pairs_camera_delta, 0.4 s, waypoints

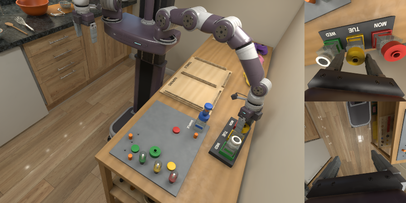R -336 -332 931, -10 71 70, 85 43 -31, 94. L 438 122 872, -2 81 59, 86 -29 42, 62. Base. Camera 1641, 10 -71 -69

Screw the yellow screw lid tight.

R: position x=+0 y=+0 z=+0 rotation rx=+0.1 ry=+0.0 rz=+0.0 | L: position x=+1 y=-1 z=+0 rotation rx=+4.8 ry=-33.1 rz=-32.1 | base forward=+0 left=+0 turn_left=+0.0
